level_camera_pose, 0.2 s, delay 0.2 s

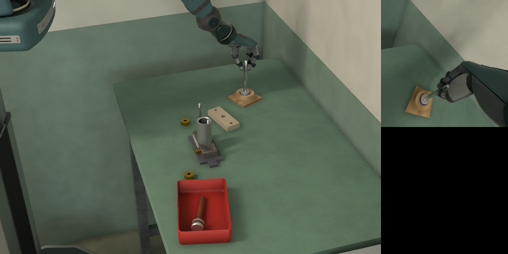R 140 967 1792, 7 100 3, 92 -8 38, 2, tips 16 38 124, 24 54 126, 6 56 125. Base. Camera 1090, -2 55 83, 100 4 0
R535742698507600503592492538002t500500500i500500500m500500500 B500500500

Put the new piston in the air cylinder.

R534730696507600503593492537000t501511496i498495498m500494497
